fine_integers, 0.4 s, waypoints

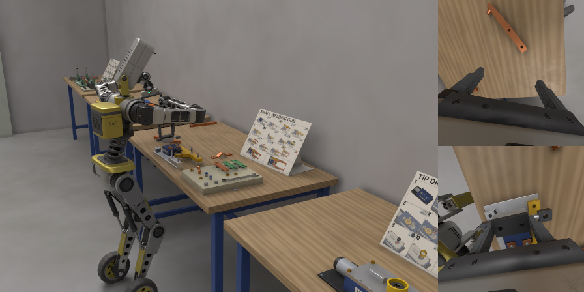R 314 34 959, 1 -1 -100, 99 -12 1, 72. L 434 384 1059, 19 -17 -97, -76 60 -26, 110. Base. Camera -924 -2087 1664, 58 76 -30, 79 -61 0
31397,3437,95937,23464,20750,-18,7188,43397,38372,105881,-13146,27236,-3667,11000,0,0,0

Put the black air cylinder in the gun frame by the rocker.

30928,4049,94280,23496,20781,8,6178,43411,38302,105954,-13141,27230,-3670,11000,-1,1,2
